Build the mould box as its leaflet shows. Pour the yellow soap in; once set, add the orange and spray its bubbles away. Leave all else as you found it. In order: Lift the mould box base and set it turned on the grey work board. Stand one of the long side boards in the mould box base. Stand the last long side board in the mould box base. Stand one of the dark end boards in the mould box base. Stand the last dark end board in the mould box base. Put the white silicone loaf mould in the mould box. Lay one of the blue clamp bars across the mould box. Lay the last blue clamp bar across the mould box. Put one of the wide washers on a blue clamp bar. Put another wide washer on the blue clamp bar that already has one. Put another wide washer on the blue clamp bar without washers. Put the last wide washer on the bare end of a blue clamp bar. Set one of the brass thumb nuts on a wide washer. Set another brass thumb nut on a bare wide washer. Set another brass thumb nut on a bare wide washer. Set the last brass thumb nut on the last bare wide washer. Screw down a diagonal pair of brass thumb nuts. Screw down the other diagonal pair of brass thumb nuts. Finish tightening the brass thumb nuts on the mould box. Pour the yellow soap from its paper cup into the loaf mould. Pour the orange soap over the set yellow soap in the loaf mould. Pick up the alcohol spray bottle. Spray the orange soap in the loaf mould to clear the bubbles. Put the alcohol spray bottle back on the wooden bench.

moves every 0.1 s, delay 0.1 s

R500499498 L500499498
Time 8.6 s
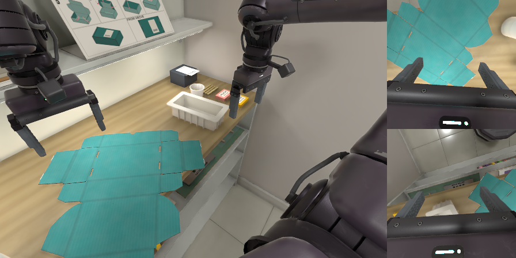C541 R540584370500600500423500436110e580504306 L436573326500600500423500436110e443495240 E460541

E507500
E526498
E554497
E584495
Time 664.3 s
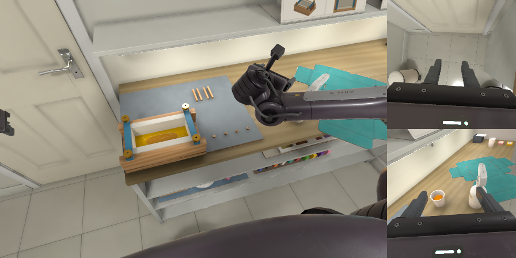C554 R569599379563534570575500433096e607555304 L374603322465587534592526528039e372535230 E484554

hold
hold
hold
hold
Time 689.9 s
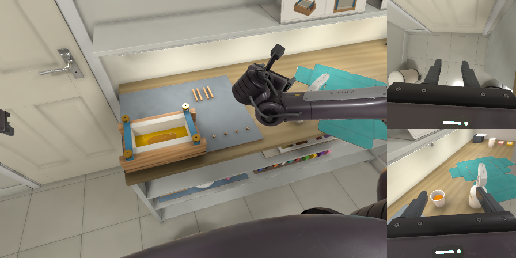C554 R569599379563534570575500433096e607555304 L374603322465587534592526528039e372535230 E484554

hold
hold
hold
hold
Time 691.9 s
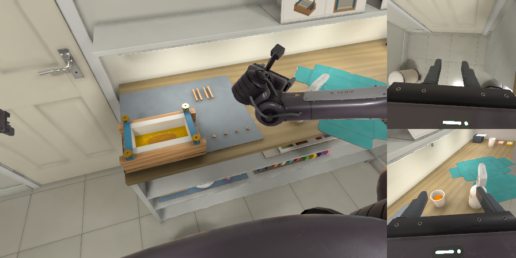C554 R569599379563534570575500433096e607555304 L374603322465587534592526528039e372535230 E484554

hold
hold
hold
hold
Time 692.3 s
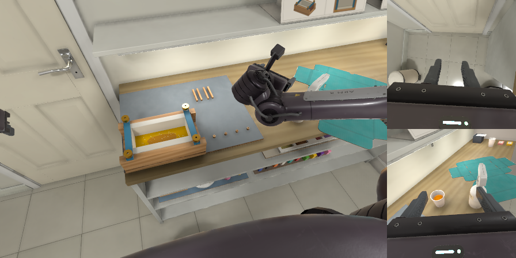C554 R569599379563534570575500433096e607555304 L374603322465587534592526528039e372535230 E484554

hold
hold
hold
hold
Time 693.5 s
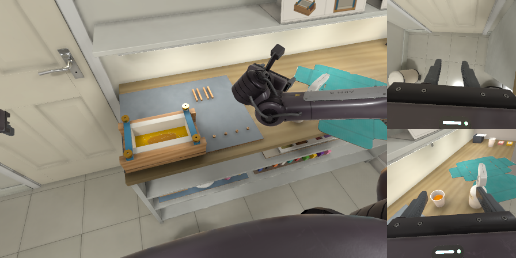C554 R569599379563534570575500433096e607555304 L374603322465587534592526528039e372535230 E484554

hold
hold
hold
hold
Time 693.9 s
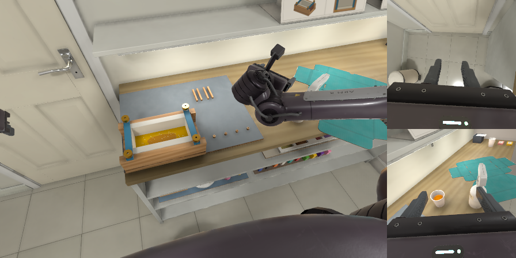C554 R569599379563534570575500433096e607555304 L374603322465587534592526528039e372535230 E484554

hold
hold
hold
hold
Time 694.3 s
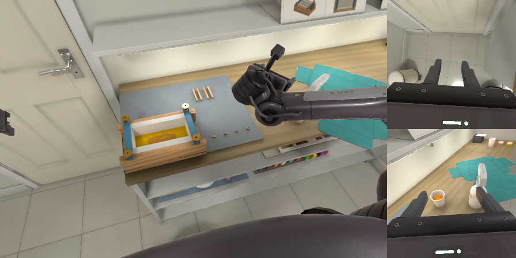C554 R569599379563534570575500433096e607555304 L374603322465587534592526528039e372535230 E484554

hold
hold
hold
hold
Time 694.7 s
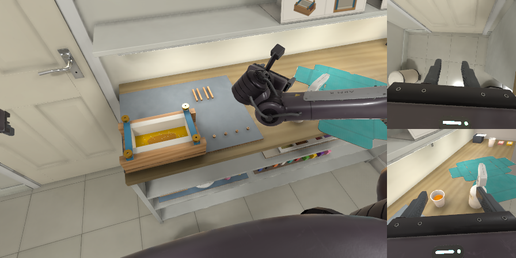C554 R569599379563534570575500433096e607555304 L374603322465587534592526528039e372535230 E484554

hold
hold
hold
hold
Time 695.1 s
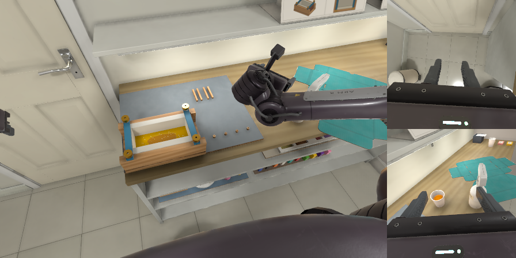C554 R569599379563534570575500433096e607555304 L374603322465587534592526528039e372535230 E484554

hold
hold
hold
hold
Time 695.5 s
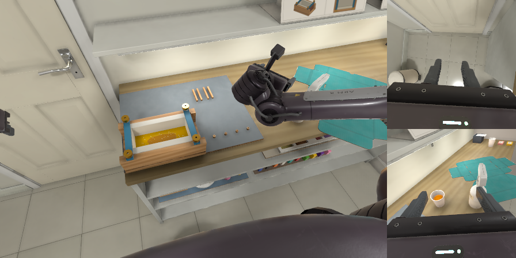C554 R569599379563534570575500433096e607555304 L374603322465587534592526528039e372535230 E484554

hold
hold
hold
hold
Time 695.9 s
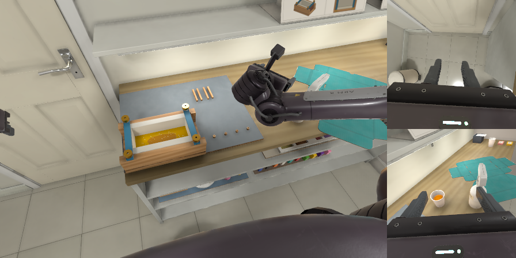C554 R569599379563534570575500433096e607555304 L374603322465587534592526528039e372535230 E484554

hold
hold
hold
hold
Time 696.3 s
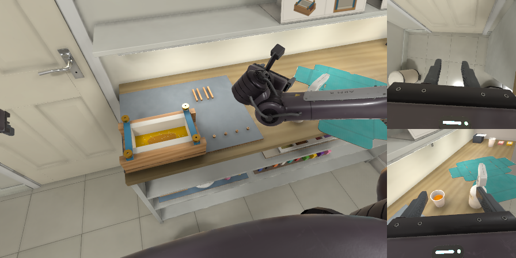C554 R569599379563534570575500433096e607555304 L374603322465587534592526528039e372535230 E484554

hold
hold
hold
hold
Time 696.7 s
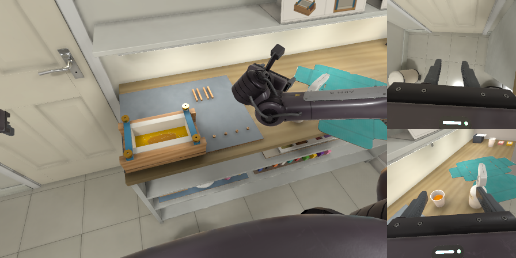C554 R569599379563534570575500433096e607555304 L374603322465587534592526528039e372535230 E484554

hold
hold
hold
hold
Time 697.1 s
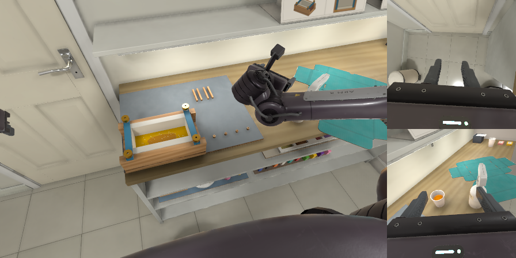C554 R569599379563534570575500433096e607555304 L374603322465587534592526528039e372535230 E484554

hold
hold
hold
hold
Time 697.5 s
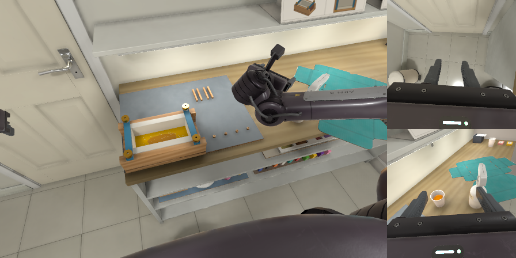C554 R569599379563534570575500433096e607555304 L374603322465587534592526528039e372535230 E484554

hold
hold
hold
hold
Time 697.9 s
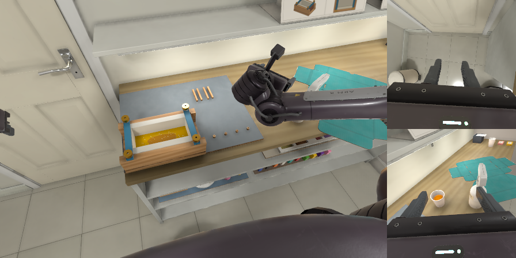C554 R569599379563534570575500433096e607555304 L374603322465587534592526528039e372535230 E484554

hold
hold
hold
hold
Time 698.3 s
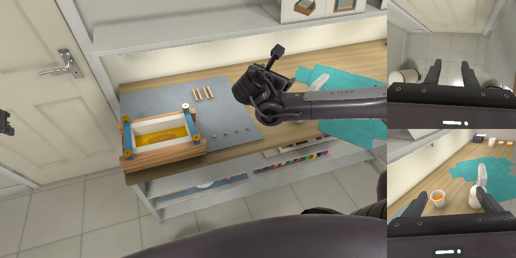C554 R569599379563534570575500433096e607555304 L374603322465587534592526528039e372535230 E484554

hold
hold
hold
hold
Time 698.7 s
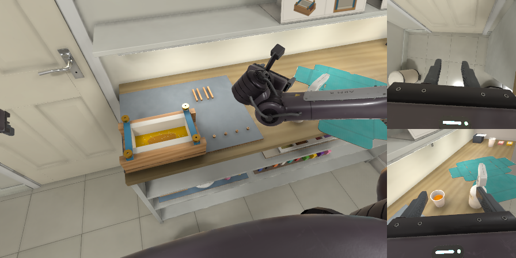C554 R569599379563534570575500433096e607555304 L374603322465587534592526528039e372535230 E484554

hold
hold
hold
hold
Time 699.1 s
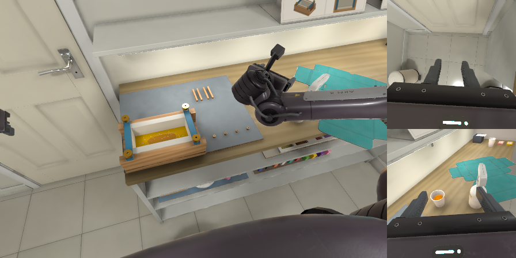C554 R569599379563534570575500433096e607555304 L374603322465587534592526528039e372535230 E484554

hold
hold
hold
hold
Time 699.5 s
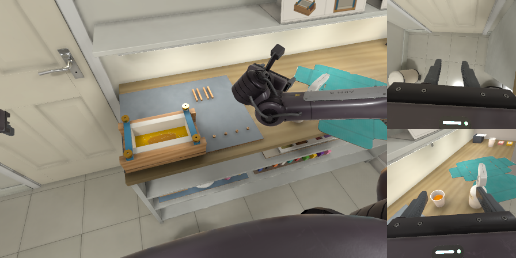C554 R569599379563534570575500433096e607555304 L374603322465587534592526528039e372535230 E484554

hold
hold
hold
hold
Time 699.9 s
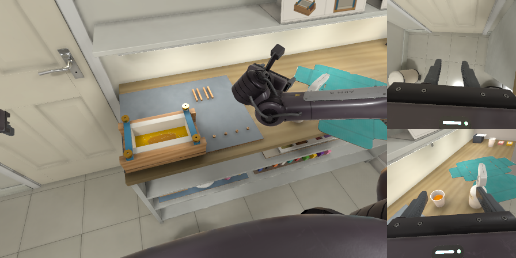C554 R569599379563534570575500433096e607555304 L374603322465587534592526528039e372535230 E484554

hold
hold
hold
hold
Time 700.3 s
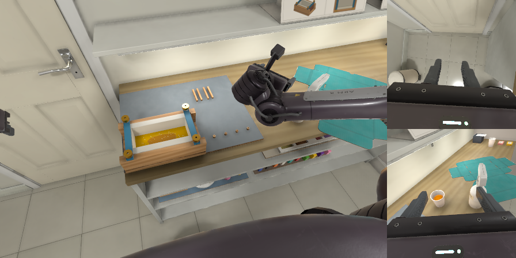C554 R569599379563534570575500433096e607555304 L374603322465587534592526528039e372535230 E484554

hold
hold
hold
hold
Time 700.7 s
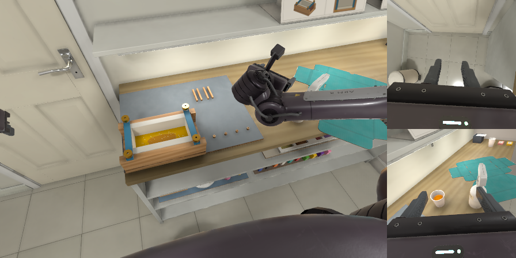C554 R569599379563534570575500433096e607555304 L374603322465587534592526528039e372535230 E484554

hold
hold
hold
hold
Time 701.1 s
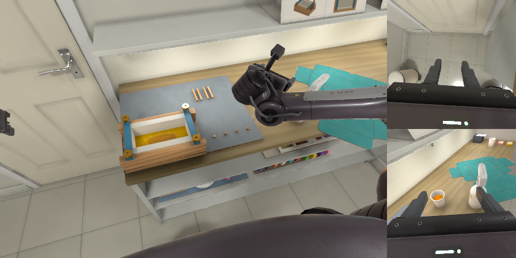C554 R569599379563534570575500433096e607555304 L374603322465587534592526528039e372535230 E484554

hold
hold
hold
hold
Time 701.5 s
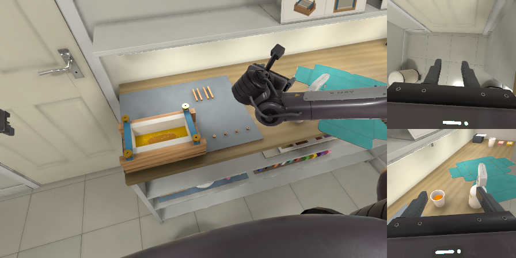C554 R569599379563534570575500433096e607555304 L374603322465587534592526528039e372535230 E484554

hold
hold
hold
hold
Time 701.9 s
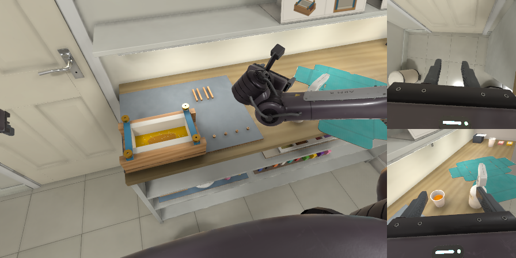C554 R569599379563534570575500433096e607555304 L374603322465587534592526528039e372535230 E484554

hold
hold
hold
hold
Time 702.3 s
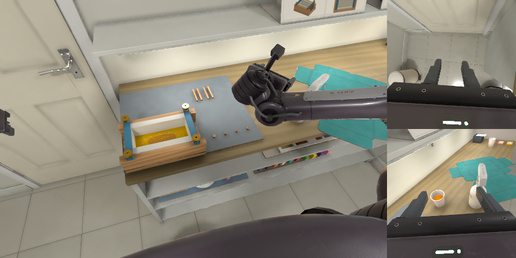C554 R569599379563534570575500433096e607555304 L374603322465587534592526528039e372535230 E484554

hold
hold
hold
hold
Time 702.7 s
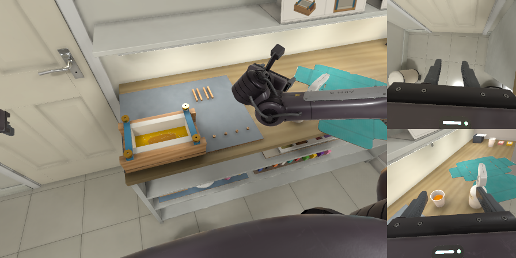C554 R569599379563534570575500433096e607555304 L374603322465587534592526528039e372535230 E484554

hold
hold
hold
hold
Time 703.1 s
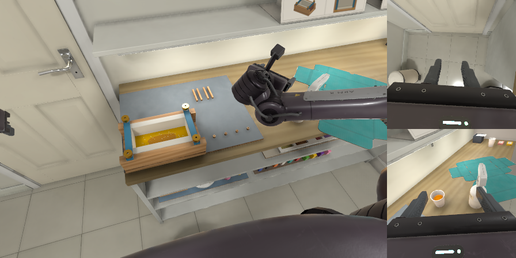C554 R569599379563534570575500433096e607555304 L374603322465587534592526528039e372535230 E484554

hold
hold
hold
hold
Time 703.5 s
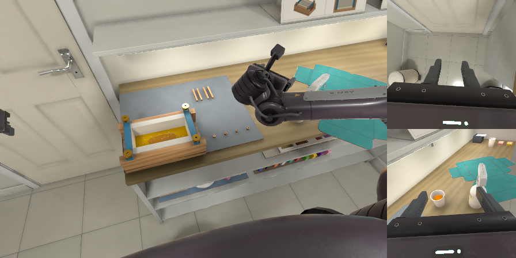C554 R569599379563534570575500433096e607555304 L374603322465587534592526528039e372535230 E484554

hold
hold
hold
hold
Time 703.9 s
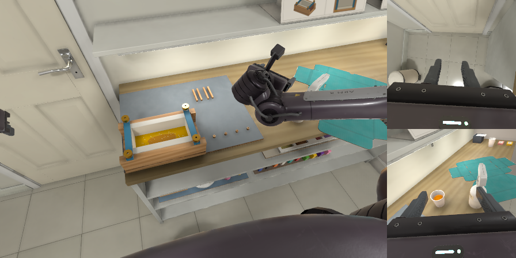C554 R569599379563534570575500433096e607555304 L374603322465587534592526528039e372535230 E484554

hold
hold
hold
hold
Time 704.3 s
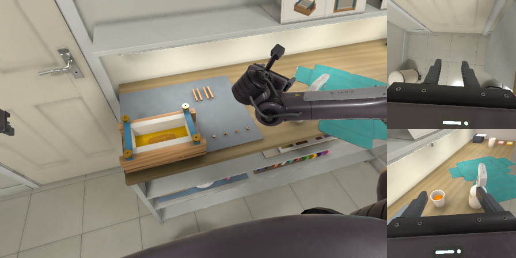C554 R569599379563534570575500433096e607555304 L374603322465587534592526528039e372535230 E484554

hold
hold
hold
hold
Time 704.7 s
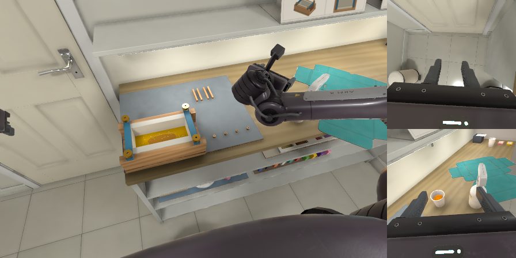C554 R569599379563534570575500433096e607555304 L374603322465587534592526528039e372535230 E484554

hold
hold
hold
hold
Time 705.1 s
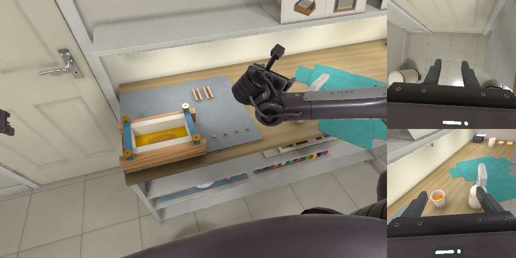C554 R569599379563534570575500433096e607555304 L374603322465587534592526528039e372535230 E484554

hold
hold
hold
hold
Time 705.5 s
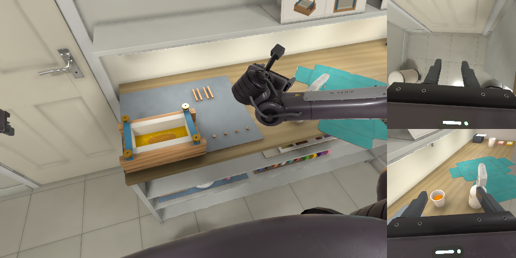C554 R569599379563534570575500433096e607555304 L374603322465587534592526528039e372535230 E484554

hold
hold
hold
hold
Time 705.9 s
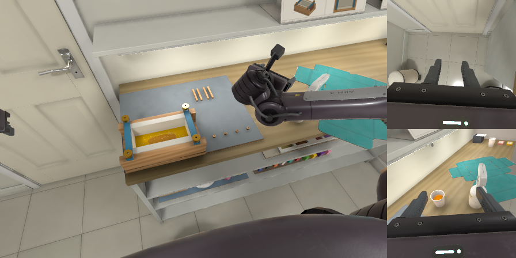C554 R569599379563534570575500433096e607555304 L374603322465587534592526528039e372535230 E484554

hold
hold
hold
hold
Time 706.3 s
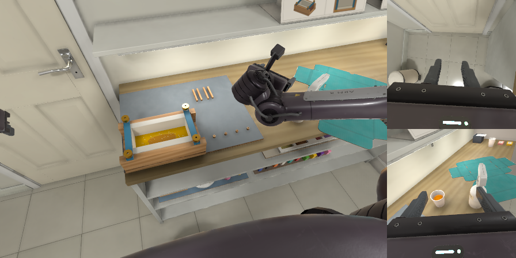C554 R569599379563534570575500433096e607555304 L374603322465587534592526528039e372535230 E484554

hold
hold
hold
hold
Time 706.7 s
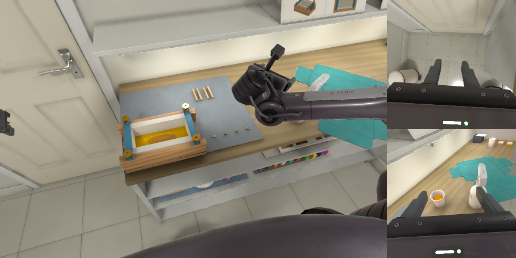C554 R569599379563534570575500433096e607555304 L374603322465587534592526528039e372535230 E484554

hold
hold
hold
hold
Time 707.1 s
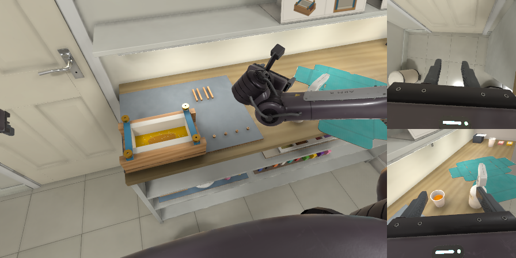C554 R569599379563534570575500433096e607555304 L374603322465587534592526528039e372535230 E484554

hold
hold
hold
hold
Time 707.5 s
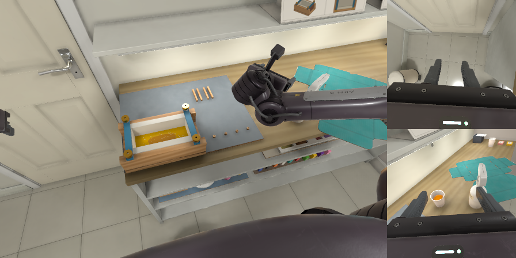C554 R569599379563534570575500433096e607555304 L374603322465587534592526528039e372535230 E484554

hold
hold
hold
hold
